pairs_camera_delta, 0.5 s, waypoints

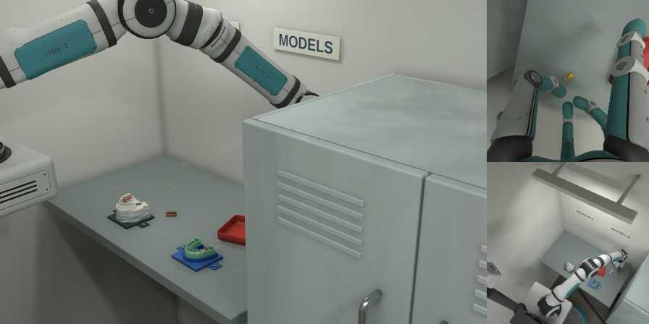R 135 113 1397, 3 93 37, -27 -35 90, 17, tips 0 -17 131, 108 -35 134, 10 13 132, -10 13 132, -111 -36 131. Base. Camera 695, -2 -93 -37

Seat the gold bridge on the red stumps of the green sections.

position x=+2 y=+14 z=+6 rotation rx=+0.0 ry=+0.0 rz=+0.0 grip=+4 thumb thumb_x=+0 thumb_y=-1 thumb_z=+1 index index_x=+3 index_y=-2 index_z=-3 middle middle_x=+2 middle_y=+2 middle_z=+1 ring ring_x=-1 ring_y=+2 ring_z=+1 little little_x=-2 little_y=-1 little_z=-2 | base forward=+0 left=+0 turn_left=+0.0
